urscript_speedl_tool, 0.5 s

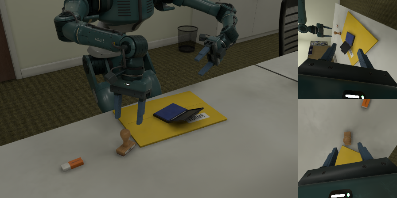R -62 474 742, -9 98 -18, -90 -1 43, 62. L 199 455 1084, -65 41 -64, 29 91 29, 66. Camera 584, 0 49 87, 100 0 0

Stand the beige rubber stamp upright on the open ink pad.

speedl(in_tool([0.020, 0.006, 0.002, 0.00, 0.00, 0.03]), a=5) # right
rq_move(111) # right
speedl(in_tool([0.000, 0.000, 0.000, 0.00, 0.00, 0.00]), a=5) # left
rq_move(101) # left
